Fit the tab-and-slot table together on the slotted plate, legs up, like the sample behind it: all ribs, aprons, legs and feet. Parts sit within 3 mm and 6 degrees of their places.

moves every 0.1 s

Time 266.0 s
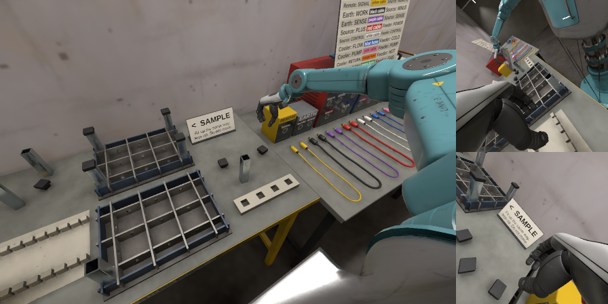C544 R537612408500600500436500577031t515524624i521570625m504570625e585537331 L379597278500600501415500447046t515484624i521423625m504423626e375531203 E469544

R501545500t500486500i500514500m500514500
R501549500
R501547500
R501542500
R501530500
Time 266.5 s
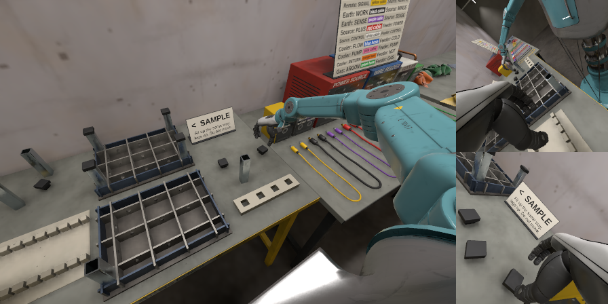C544 R538635408500600499436501577053t515513624i521581625m504581625e579551333 L379597278500600500415500447046t515484624i521423625m504423626e375531203 E469544

R500519500
R499508500
hold
hold
R501504499
R501508499
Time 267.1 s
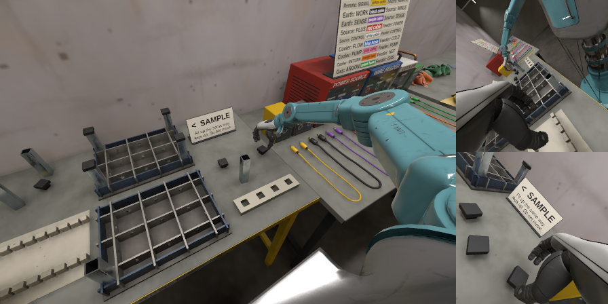C544 R538638408500600500436500577053t515513624i521581625m504581625e577555333 L379597278500600501415500447046t515484624i521423625m504423626e375531203 E469544

R501514498
R500517499501499500500
R500516499
R500511499
R500505500
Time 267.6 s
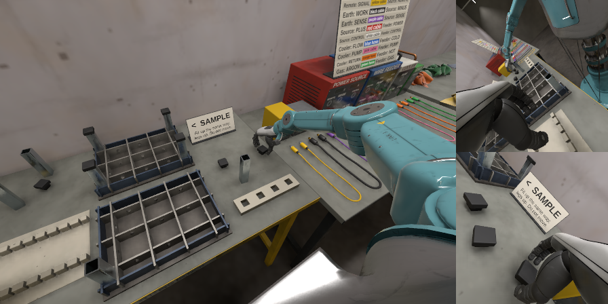C544 R538645407500600500436500577053t515513624i521581625m504581625e575561332 L379597278500600500415500447046t515484624i521423625m504423626e375531203 E469544

hold
hold
Rt500504500i500497500m500498500
Rt500509500i500492500m500492500
Rt500513500i500488500m500489500
Rt500511500i500488500m500489500
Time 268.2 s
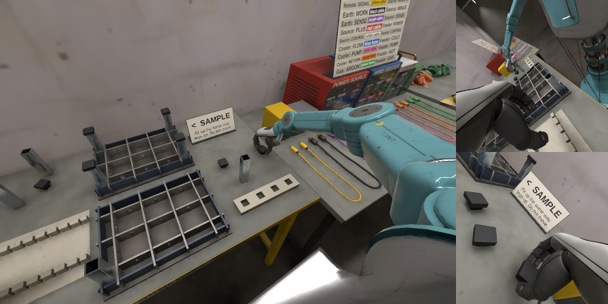C544 R538646407500600501436500577038t515521624i521574625m504574625e575561332 L379597278500600500415500447046t515484624i521423625m504423626e375531203 E469544

Rt500509500i500489500m500489500
Rt500501500i500498500m500501500
Rt501511497i499494498m500499499
Rt502521494i499490496m500497498
Rt502522493i499487496m500494498
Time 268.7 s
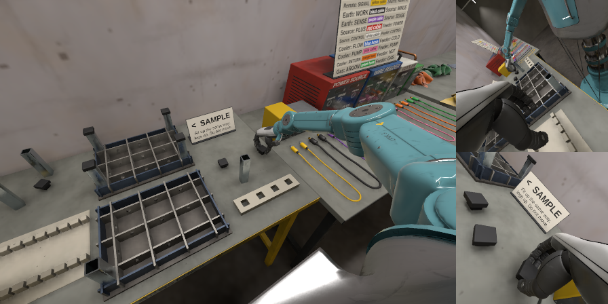C544 R538646407500600501436500577031t516524624i521570625m504571625e575561332 L379597278500600500415500447046t515484624i521423625m504423626e375531203 E469544

Rt502523494i499484496m501491498
R500500500t501522494i500483496
hold
Rm500492497
hold
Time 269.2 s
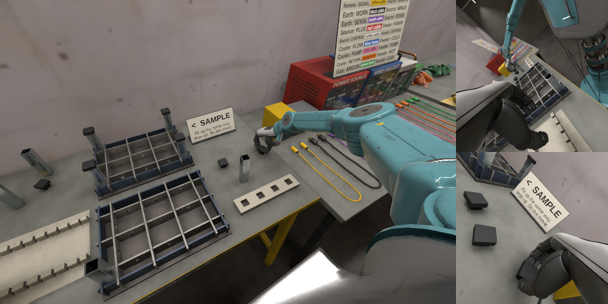C544 R538646407500600501436500577030t515524624i522569625m505570625e575561332 L379597278500600500415500447046t515484624i521423625m504423626e375531203 E469544

R500497500
R500492500
R495485498500499500500
R487478493500498501500
R476477486499495502500e507476503
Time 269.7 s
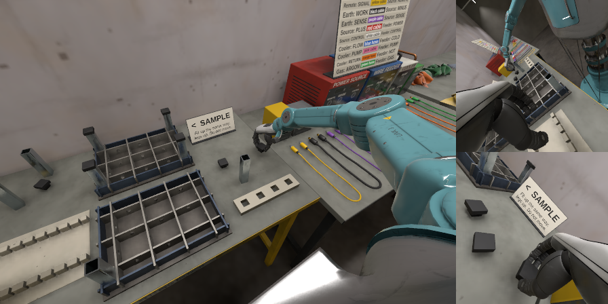C544 R536642407500600501435500576030t515524624i522569625m504570625e578556332 L379597278500600500415500447046t515484624i521423625m504423626e375531203 E469544

R463482479499490502500
R455487474499487502500
R452489472499487502500t503523493i499485496
R452489473499488503500
R452489473499488503500e488492505
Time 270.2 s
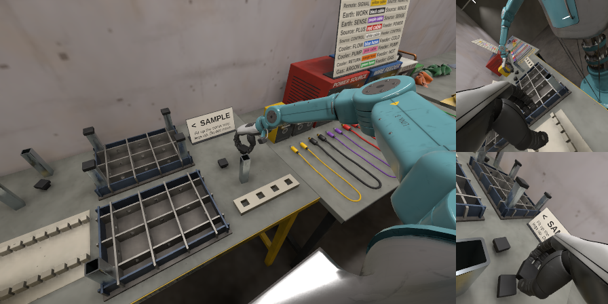C544 R514633393496600499421497561030t516524624i522569625m504570625e576549334 L379597278500600500415500447046t515484624i521423625m504423626e375531203 E469544

R452489473499487503500e484492506
R453489472499487503500e483493506
R453489471499488503500
R454489470499488502500
R455489469499487502500
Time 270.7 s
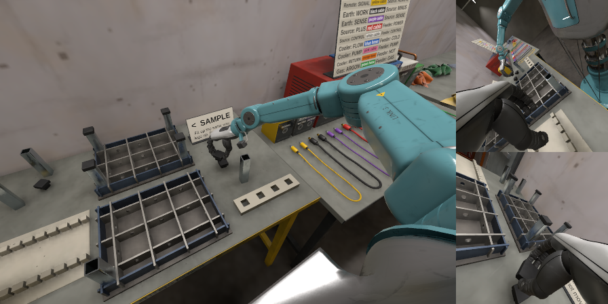C544 R489627378492600496410494542030t516524624i522569625m504570625e567545337 L379596278500600500415500447046t515484624i521423625m504423626e375531203 E469544

R457489467499487503500
R459489465499487503500e481496503
R460489463499487503500e478494503
R461488461499487503500
R463489460498487503500
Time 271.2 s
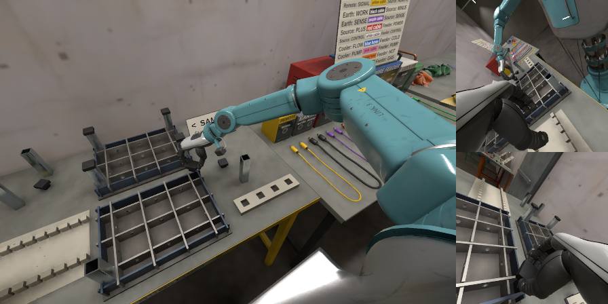C544 R468621359489599493402490520030t516524624i522569626m504570625e557543338 L379597278500600500415500447046t515484624i521423625m504423626e375531203 E469544

R465489459498487502500
R467489457498487502500
R468489455498488502500e477494499
R470489454497488502500
R472489453497487501500
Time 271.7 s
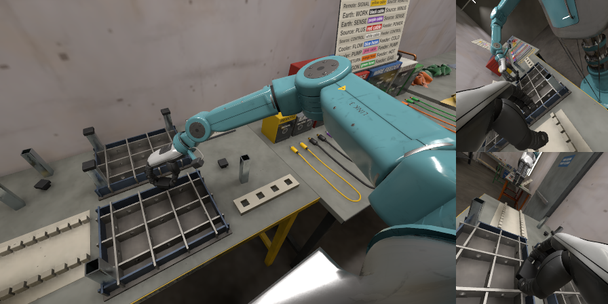C544 R451616336488598486401487498030t516524624i522569626m504570625e545542338 L379597278500600501415500447046t515484624i521423625m504423626e375531203 E469544

R475489452498487501500
R476489451498488502500
R477489451498488502500e474495495
R477490450498488502500
R477489451498488502500
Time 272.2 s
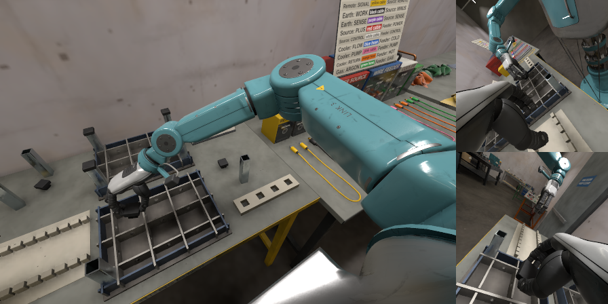C544 R438610310489597480404484476030t516524624i522569626m504570625e532541336 L379597278500600500415500447046t515484624i521423625m504423626e375531203 E469544

R477490450497488502500
R477489451497488502500
R479491454498488501500e471504488
R482494460498489501500e474504488
R487499472499493501500e482506491
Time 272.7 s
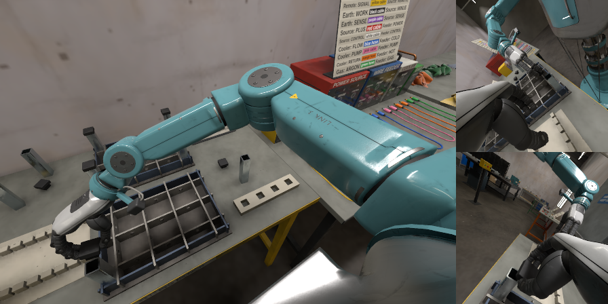C544 R428605286492596474412481457030t516524624i522569626m504570625e517543330 L379597278500600500415500447046t515484624i521423625m504423626e375531203 E469544

R493506486499497501500e489508494
R498508495e495506497
Re499503499
hold
hold
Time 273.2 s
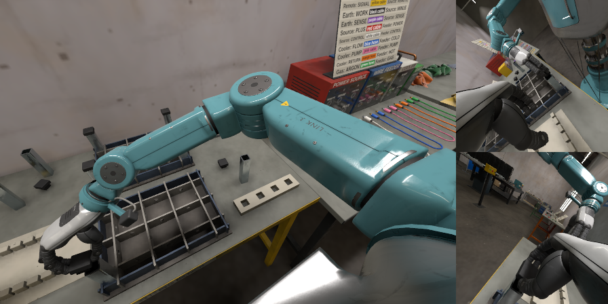C544 R426608281492596473413480455030t516524624i522569626m504570625e515545328 L379597278500600501415500447046t515484624i521423625m504423626e375531203 E469544

hold
R501505501500501501500
R502510502500502501500
R503510504
R502506505
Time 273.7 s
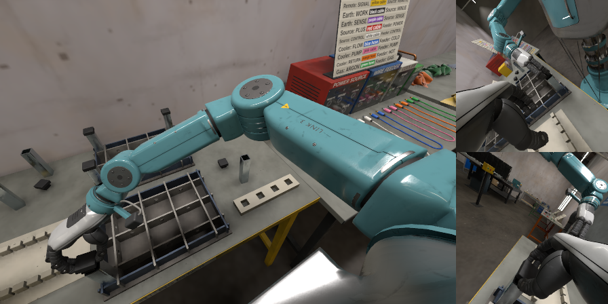C544 R427611283491596473412479456030t516524624i522569626m504570625e516547328 L379597278500600500415500447046t515484624i521423625m504423626e375531203 E469544

R502503506
R502501505502500500500
R500500501508500498500
R499501497514500495500
R498503493518500494500e471454481
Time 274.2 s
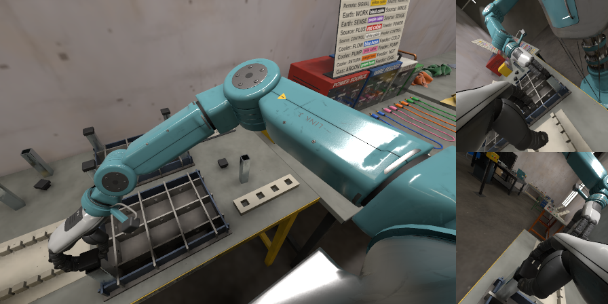C544 R427612284495599487412489454030t516524624i522569626m504570625e513540327 L379597278500600500415500447046t515484624i521423625m504423626e375531203 E469544

R497505492518500494500e471462477
R498507494511500496500
R499507497
R500507499501500500500e499506500
R500505499e501508502
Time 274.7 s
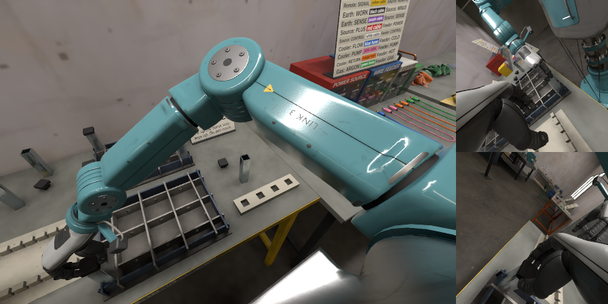C544 R426615282499600500412499453030t516524624i522569626m504570625e504531320 L379597278500600500415500447046t515484624i521423625m504423626e375531203 E469544

hold
R500501500
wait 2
Rt501512497i499492498m500496499
Rt499500500i500499500m500499500
Rt500499500i500501500m500501500
Rt500499500i500502500m500502500
Rt500499500i500502500m500503500
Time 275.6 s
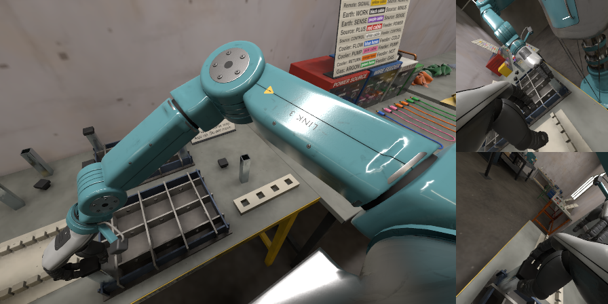C544 R427615282499600500412499453035t516522624i522572626m504572625e505533321 L379596278500600500415500447046t515484624i521423625m504423626e375531203 E469544

Rt500498500i500503500m500503500
Rt500492500i500509500m500508500
Rt500492500
hold
Ri499501500
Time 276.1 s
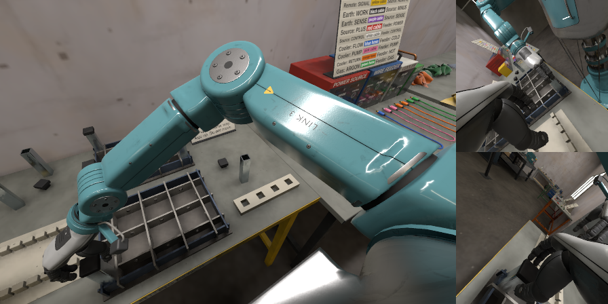C544 R427615282499600500412499453051t516514624i521581626m504580625e505533321 L379596278500600500415500447046t515484624i521423625m504423626e375531203 E469544

hold
hold
R500496500
R500490500e505501504
R504481504e512499509
R512472511e520490513
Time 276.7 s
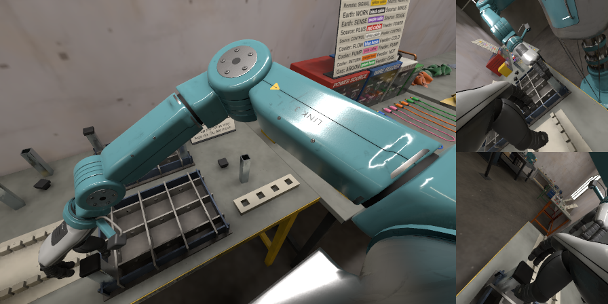C544 R428610283499600500412499453052t516514624i521580626m504580625e507533323 L379597278500600501415500447046t515484624i521423625m504423626e375531203 E469544

R522472521500501500500t500503500i500498500m500499500e529485517
R533484531499502500500t500507499i500495499m500498499e539489521
R539496538499502500500t500502500i500498500m500499500
R542502540499502500500t499499500m500499500
R542505539
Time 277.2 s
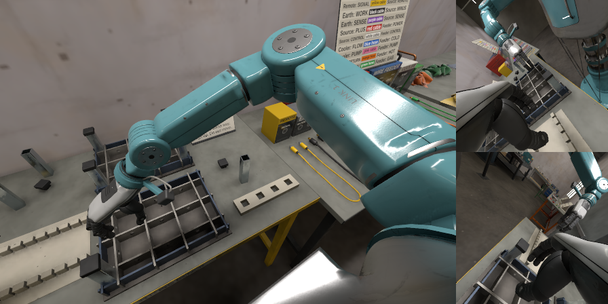C544 R445605300498600499410498456047t515516624i521578626m504579625e527529333 L379597278500600501415500447046t515484624i521423625m504423626e375531203 E469544

R542505539500502499500e548506513
R541504540500502500500t500499500e548505509
R541504540500502500500
R542504539
R542505539500502499500
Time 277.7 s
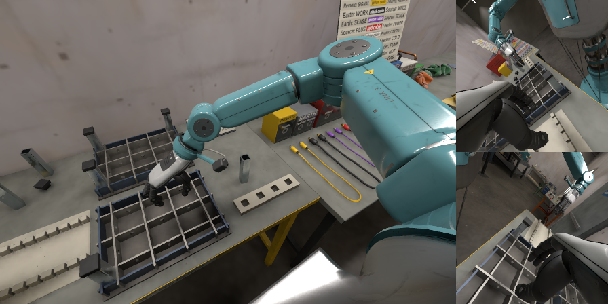C544 R467607321497600499409497459048t515515624i521578626m504579625e554534338 L379597278500600501415500447046t515484624i521423625m504423626e375531203 E469544

R542504540
R541504540500502500500e540509494
R541504540500502500500e537508492
R541505540500502500500e531508492
R542505540499502500500e526508492
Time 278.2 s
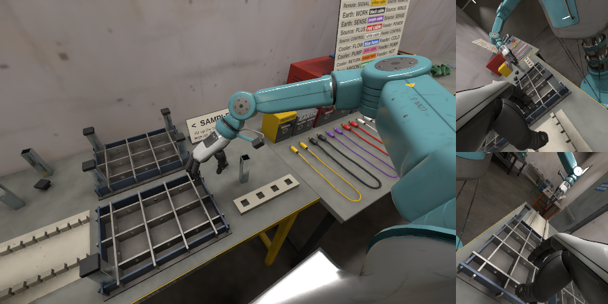C544 R488609342497600499408497462048t515515624i521578626m504579625e574540335 L379597278500600501415500447046t515484624i521423625m504423626e375531203 E469544

R542504540
R541503540500502500500
R542505539
R540505538500502499500
R537504536500502499500e504502498
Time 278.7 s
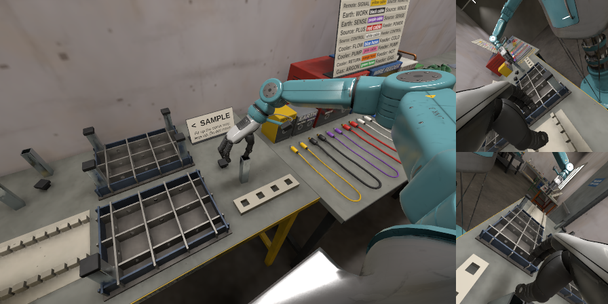C544 R509611363497600498406496465048t515515624i521578626m504579625e584544332 L379597278500600501415500447046t515484624i521423625m504423626e375531203 E469544

R528506528
R516510516
R506511506
hold
hold
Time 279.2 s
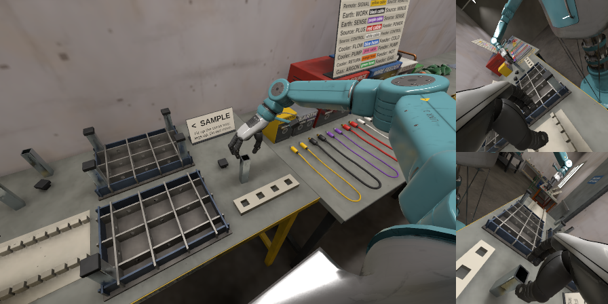C544 R516615369497600498406497465048t515515624i521578626m504579625e584546332 L379597278500600500415500447046t515484624i521423625m504423626e375531203 E469544

hold
hold
R500505499
R500510499
R499517498
R499521499500500501500
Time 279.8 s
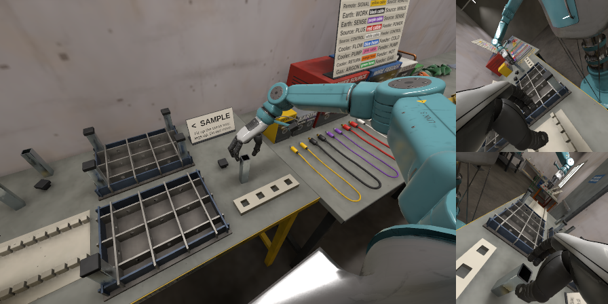C544 R515619369497600499406497465048t515515624i521578626m504579625e583548332 L379597278500600501415500447046t515484624i521423625m504423626e375531203 E469544

R500520499
R500514500
hold
R500502500
hold
Rt500506500i500494499m500495500
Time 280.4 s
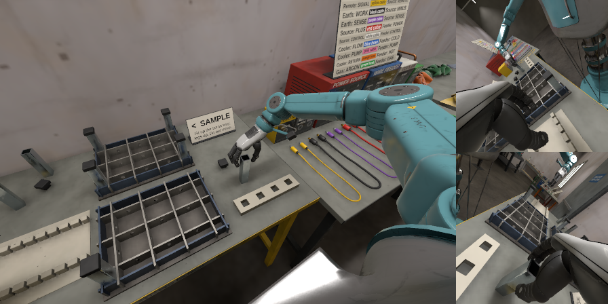C544 R515625368496600499406496465048t515515624i521578626m504579625e582551332 L379597278500600501415500447046t515484624i521423625m504423626e375531203 E469544

Rt500511500i500488499m500489500
Rt500511500i500488500m500488500
Rt500510500i500489500m500488500
Rm500489500
Rt501506498i500496498m500500499
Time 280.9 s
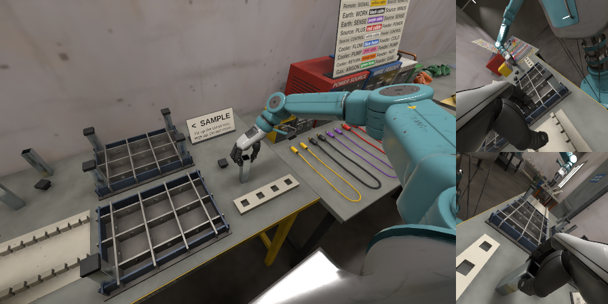C544 R515625368496600499406496465026t515524625i521565626m504565626e582551332 L379597278500600501415500447046t515484624i521423625m504423626e375531203 E469544

Rt502516495i500493497m500499498
Rt502524492i500489496m500497497
Rt502521493i499487496m500494497
Rt502522493i499484495m500491497
Rt502521494
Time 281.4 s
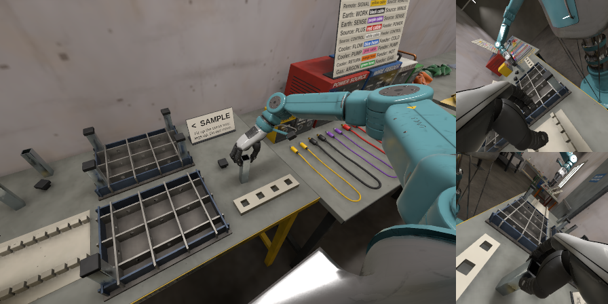C544 R516625368496600499406496465024t515527624i521566625m504567625e582551332 L379597278500600500415500447046t515484624i521423625m504423626e375531203 E469544

hold
hold
R499494500
R497487500501500500500
R489479498502499499500e501486501
R478474494504498498500
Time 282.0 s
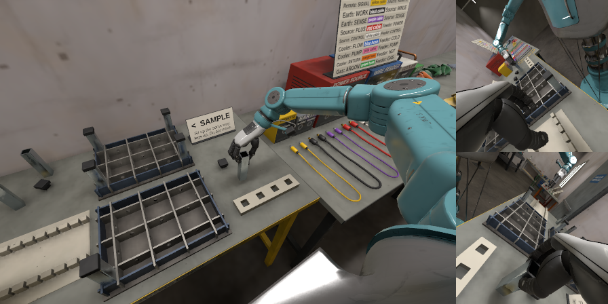C544 R513619368497600501407498465024t515526624i521565625m504566625e582548332 L379597278500600500415500447046t515484624i521423625m504423626e375531203 E469544

R462476491507497497500
R450482489509496497500
R444486487510495497500e468485511
R444487487510495497500e462484511
R445486487510496496500e459484509
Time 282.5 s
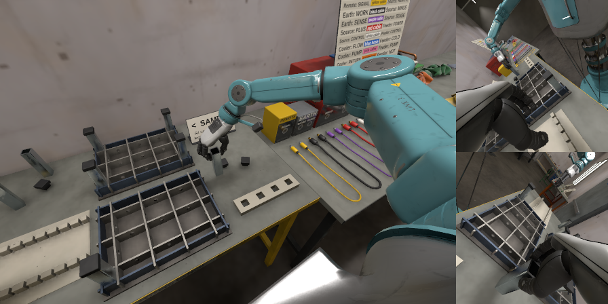C544 R487611362503599517410510458024t515526624i521565625m504566625e569540337 L379597278500600500415500447046t515484624i521423625m504423626e375531203 E469544

R446487487510496496500e455486507
R451489488509496497500e456486504
R460493491508496498500e463489501
R476501494
R489507497502499500500
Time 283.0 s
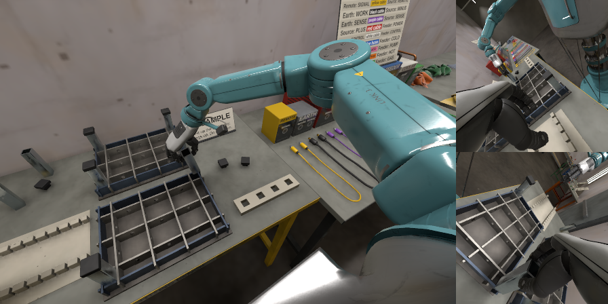C544 R468608358506596529413519455024t515526624i521565625m504566625e550535338 L379597278500600500415500447046t515484624i521423625m504423626e375531203 E469544

R497507499
Rt501523493
hold
hold
hold
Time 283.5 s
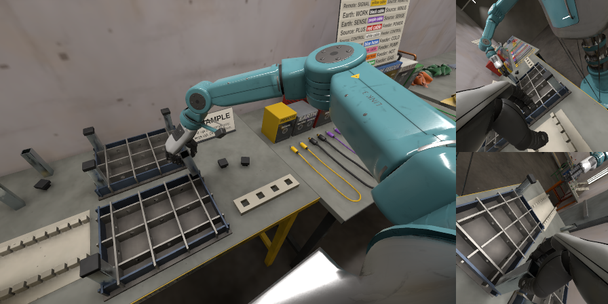C544 R467610358506595529413519455024t515526624i521565625m504566625e548536338 L379597278500600500415500447046t515484624i521423625m504423626e375531203 E469544

R501506498503499500500
R500511495505499500500
R499510493
R498505493
R498502492
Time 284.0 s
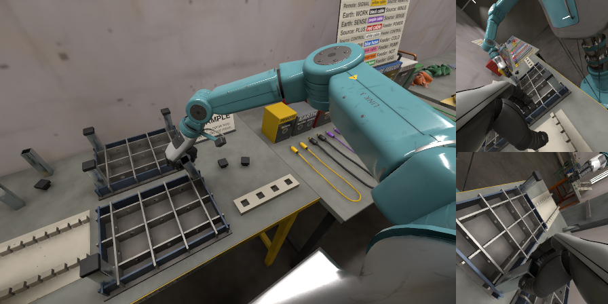C544 R466614355505594533413521455024t515526624i521565625m504566625e548537338 L379597278500600500415500447046t515484624i521423625m504423626e375531203 E469544

R498500493
R500498499496500501500
R502497506491500503500
R504498513487500504500
R505499517485500505500
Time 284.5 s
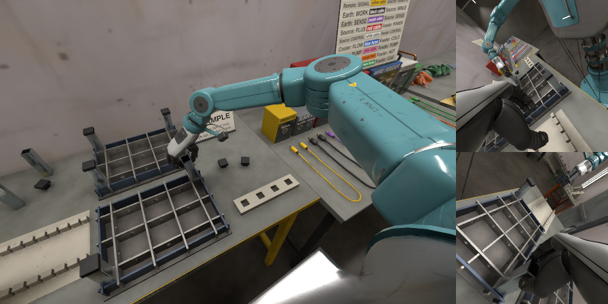C544 R467614357502598520413511453024t515526624i521565625m504566625e549541338 L379597278500600500415500447046t515484624i521423625m504423626e375531203 E469544

R506502519484500505500
R506505519485500505500
R504510513490500503500
R502515507
R500516502500500500500
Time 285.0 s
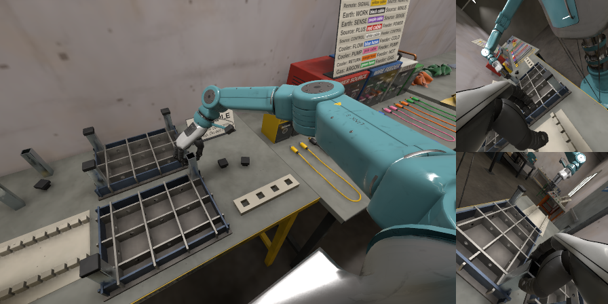C544 R469619363496600502412498452024t515526624i521565625m504566625e545552337 L379597278500600500415500447046t515484624i521423625m504423626e375531203 E469544

R500513501
R500509501
R500506500
hold
R500500500
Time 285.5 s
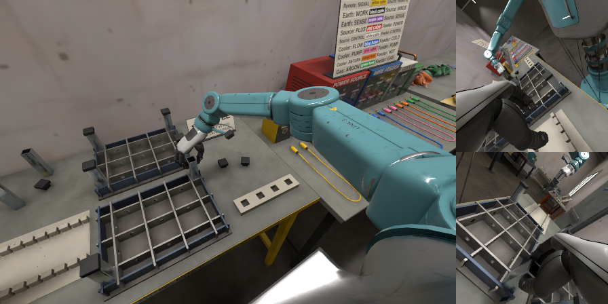C544 R469623363496600503412498452024t515526624i521565625m504566625e544555337 L379597278500600501415500447046t515484624i521423625m504423626e375531203 E469544

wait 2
R500501500t501517495i500489497m501494498
Rt500506499i500496499m500498499
Rt500499500i500501500m500501500
Rt500499500m500501500
R501501500t500499500i500502500m500502500
Rt500498500i500502500m500503500
Rt500495500i500506500m500506500
Rt500492500i500509500m500509500
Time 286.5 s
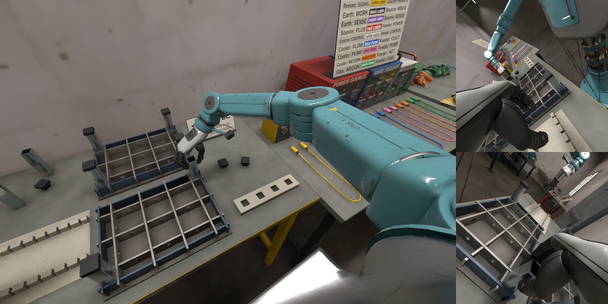C544 R469623363496600503412498452033t514522624i521570625m504571625e544555337 L379597278500600500415500447046t515484624i521423625m504423626e375531203 E469544

Rt501494500m500507500
hold
hold
hold
R500499500
R500494500e501493502
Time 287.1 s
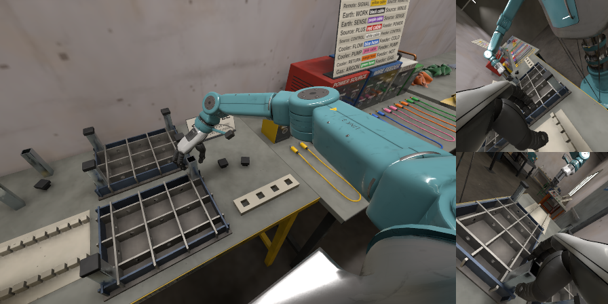C544 R469623363496600503412498452046t515516624i521577625m504577625e544555337 L379597278500600500415500447046t515484624i521423625m504423626e375531203 E469544

R500487500
R501475501
R505466503t500498500i500503500m500502500
R518468509500504500500t500496500i500504500m500504500
R531479515499509499500e530485501
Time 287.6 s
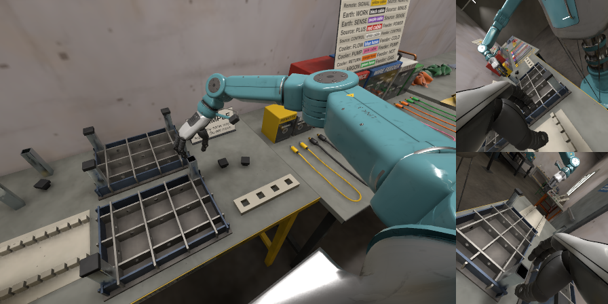C544 R472610365496600503411498454049t515515624i521579625m504579625e550547338 L379597278500600501415500447046t515484624i521423625m504423626e375531203 E469544

R539499520499513499500e532494500
R541516522498515499500e530504497
R541527522498515499500e526511496
R541528521499514500500e523511496
R541528521500513499500
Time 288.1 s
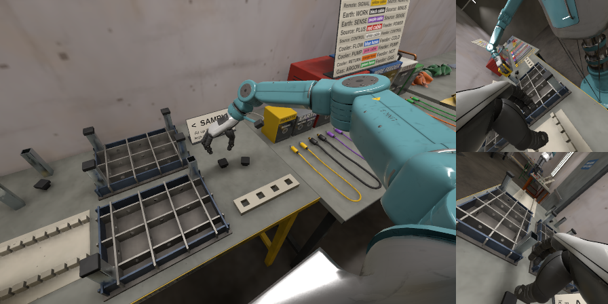C544 R495619377498600501402499479053t515513624i521581625m504581625e564549337 L379597278500600501415500447046t515484624i521423625m504423626e375531203 E469544

R541528521500513499500
R540528521499513499500
R540528521499513499500
R536526519499512499500
R531524516500511499500
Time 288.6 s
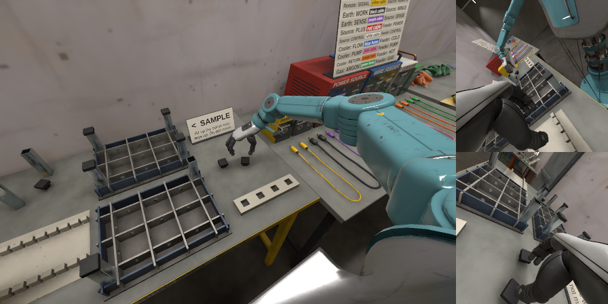C544 R515633388500600499400500502053t515513624i521581625m504581625e571556334 L379597278500600501415500447046t515484624i521423625m504423626e375531203 E469544

R519519510
R509515505500503500500
R502508501
R500503500
hold
hold
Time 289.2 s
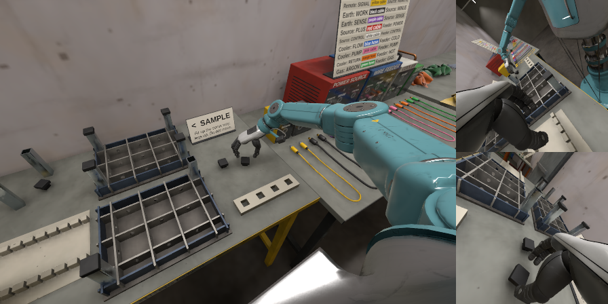C544 R518638390500600499400500507053t515513624i521581625m504581625e570561334 L379597278500600501415500447046t515484624i521423625m504423626e375531203 E469544

R499503500501499500500
R498507500
R498514499500499500500
R498518499500499500500
R498516500
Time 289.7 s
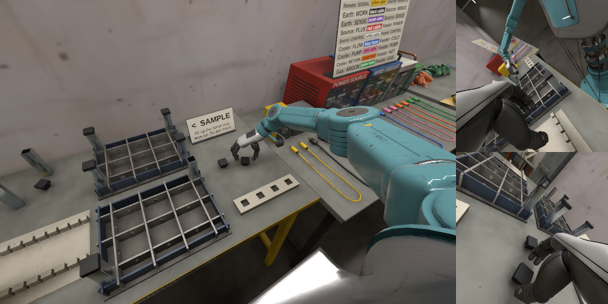C544 R518643390500600500400500505053t515513624i521581625m504581625e566564333 L379597278500600500415500447046t515484624i521423625m504423626e375531203 E469544

R500511500
R500505500
hold
hold
R500500500t500504500i500497500m500497500
Rt500510500i500492500m500492500
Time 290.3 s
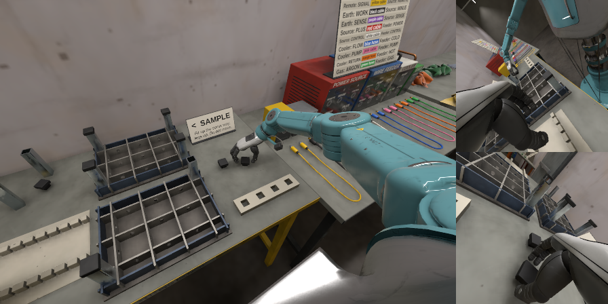C544 R518646390500600500400500505050t515515624i521579625m504580625e564566333 L379597278500600500415500447046t515484624i521423625m504423626e375531203 E469544

Rt500513500i500488500m500488500
Rt500511500i500488500m500488500
Rt500510500i500488500m500488500
Rt500503499i500498499m500500499
Rt501513497i500494498m501498498
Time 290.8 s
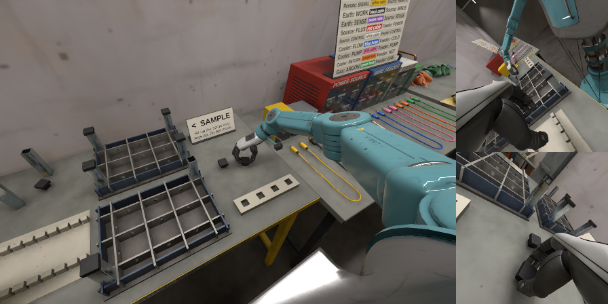C544 R518646390500600500400500505032t515522625i521569626m504570626e564566333 L379597278500600501415500447046t515484624i521423625m504423626e375531203 E469544

Rt502522493i500490496m501496497
Rt502523493i499487496m500493497
Rt502523493i499484496m500490497
hold
hold
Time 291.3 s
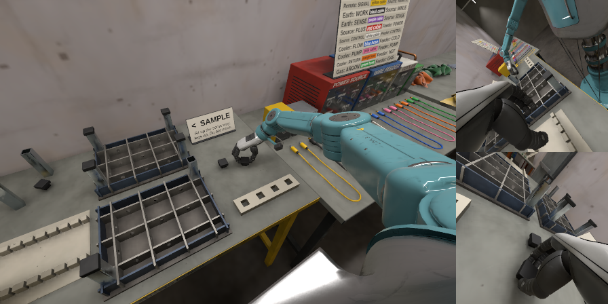C544 R518646390500600500400500505030t516525624i521570625m504570625e564566333 L379597278500600500415500447046t515484624i521423625m504423626e375531203 E469544

R500495500e503493502
R499488500
R497478499
R493470496500499500500
R485464492502496499500
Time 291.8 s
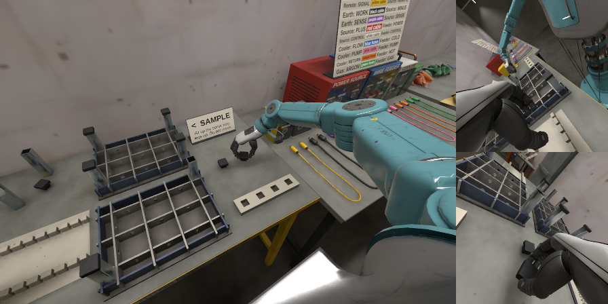C544 R515636389500600501400500504030t516524624i521570625m504570625e569560334 L379597278500600500415500447046t515484624i521423625m504423626e375531203 E469544

R475463487504492498500
R465466482505488497500e500475505
R460472478505486496500e491477506
R457475477505486496500e483479507
R456475477506486496500
